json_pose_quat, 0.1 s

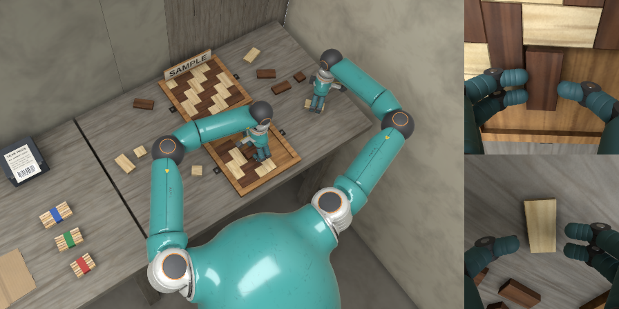R 539 -450 33, 0 0 -100, -81 59 0, 44, tips 0 -31 130, 12 30 131, -12 30 130. L 432 -160 31, 0 0 -100, 98 21 0, 28, tips 0 24 130, 12 -21 131, -12 -21 131. Base. Camera -216 254 1423, 42 -22 -88, -37 -93 5
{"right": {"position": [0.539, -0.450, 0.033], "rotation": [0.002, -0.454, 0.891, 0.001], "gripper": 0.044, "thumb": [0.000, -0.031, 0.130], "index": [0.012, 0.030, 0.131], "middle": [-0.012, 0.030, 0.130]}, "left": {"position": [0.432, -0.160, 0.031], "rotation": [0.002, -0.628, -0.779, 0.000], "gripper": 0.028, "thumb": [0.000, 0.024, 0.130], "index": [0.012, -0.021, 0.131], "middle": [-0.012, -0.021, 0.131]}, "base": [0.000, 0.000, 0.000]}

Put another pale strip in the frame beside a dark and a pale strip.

{"right": {"position": [0.538, -0.450, 0.019], "rotation": [0.001, -0.454, 0.891, 0.001], "gripper": 0.038, "thumb": [0.000, -0.027, 0.129], "index": [0.012, 0.028, 0.130], "middle": [-0.012, 0.027, 0.130]}, "left": {"position": [0.431, -0.159, 0.024], "gripper": 0.014, "thumb": [0.000, 0.019, 0.127], "index": [0.012, -0.016, 0.129], "middle": [-0.012, -0.016, 0.129]}}
